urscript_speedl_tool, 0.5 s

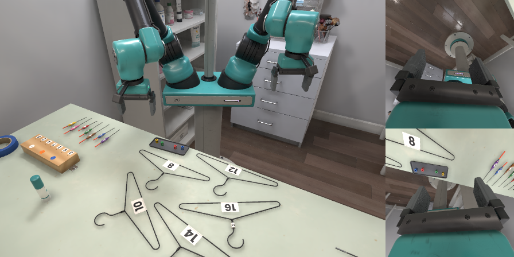R -195 427 711, 0 100 0, -100 0 6, 94. L 316 370 753, 0 100 0, -100 0 6, 94. Camera 1409, -1 58 81, 100 2 0

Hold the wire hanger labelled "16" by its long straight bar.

speedl(in_tool([0.000, 0.000, 0.000, 0.00, 0.00, 0.00]), a=5) # right
rq_move(0) # right
speedl(in_tool([0.073, 0.035, 0.029, 0.00, 0.00, -0.28]), a=5) # left
rq_move(150) # left
